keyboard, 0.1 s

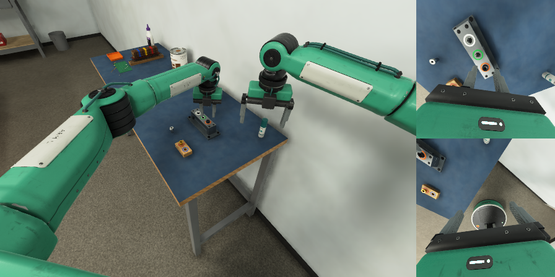R 166 397 473, 0 100 0, 98 0 -19, 110. L -1 532 682, 1 100 6, 100 0 -8, 38. Camera 631, 0 71 71, 100 0 0

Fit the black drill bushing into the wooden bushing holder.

L> f2 s1 x6
